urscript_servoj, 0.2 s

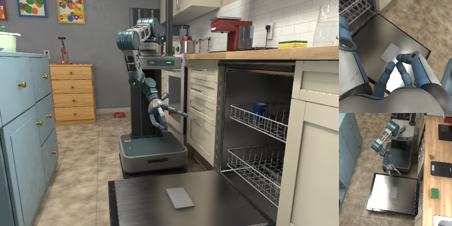R joints 16 18 102 111 -50 -46 29, 525 -21 524, 61 22 -76, -2 -96 -29, 121, tips 0 -126 135, 16 0 158, 0 14 158, -13 0 158. Torso joints 539. Camera 1673 -328 869, -94 27 -22, 27 96 0
servoj([0.2874, 0.3190, 1.7787, 1.9316, -0.8724, -0.8088, 0.5024])
rq_move(62)
set_thumb([0.000, -0.126, 0.135])
set_index([0.016, 0.000, 0.158])
set_middle([0.000, 0.014, 0.158])
set_ring([-0.013, 0.000, 0.158])
set_torso([0.539])

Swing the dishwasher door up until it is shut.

servoj([0.4324, 0.3284, 1.7961, 1.9041, -0.8473, -0.7318, 0.4170])
set_index([0.017, 0.000, 0.158])
